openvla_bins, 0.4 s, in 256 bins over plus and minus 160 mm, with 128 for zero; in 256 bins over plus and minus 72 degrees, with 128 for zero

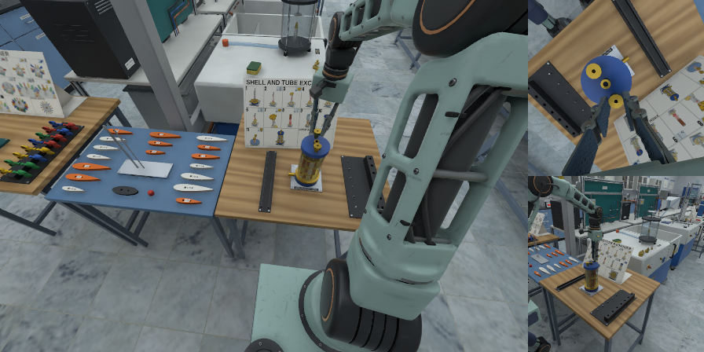R 185 -163 675, -1 59 81, -88 -38 27, 25. Base. Camera 704, 0 -59 -81

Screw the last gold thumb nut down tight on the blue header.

127 130 129 128 128 128 25 128 128 128
